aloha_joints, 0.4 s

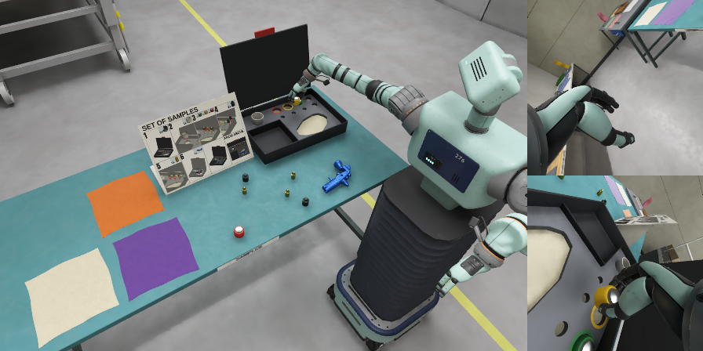R joints -32 50 65 68 109 -88 -45, 90 -768 114, 1 -19 -98, 100 0 1, 32, tips 13 16 104, 18 60 105, 4 62 105. L joints 45 96 -23 144 103 -92 94, 358 270 304, 0 0 -100, -100 0 0, 50, tips 13 -8 105, 18 -71 105, 4 -71 105. Torso joints 319. Base. Camera 969 376 1180, -34 -57 -75, -85 52 0
[0.780, 1.680, -0.396, 2.509, 1.791, -1.602, 1.646, 0.62, 0.013, -0.008, 0.105, 0.018, -0.071, 0.105, 0.004, -0.071, 0.105, -0.562, 0.869, 1.128, 1.190, 1.900, -1.536, -0.779, 0.40, 0.013, 0.016, 0.104, 0.018, 0.060, 0.105, 0.004, 0.062, 0.105, 0.319, 0.000, 0.000, 0.000]

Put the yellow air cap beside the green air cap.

[0.777, 1.682, -0.395, 2.509, 1.790, -1.599, 1.644, 0.62, 0.013, -0.008, 0.105, 0.018, -0.070, 0.105, 0.004, -0.071, 0.105, -0.345, 1.030, 1.087, 0.692, 1.825, -1.476, -1.062, 0.22, 0.014, 0.031, 0.102, 0.018, 0.051, 0.103, 0.004, 0.055, 0.104, 0.319, 0.000, 0.000, 0.000]
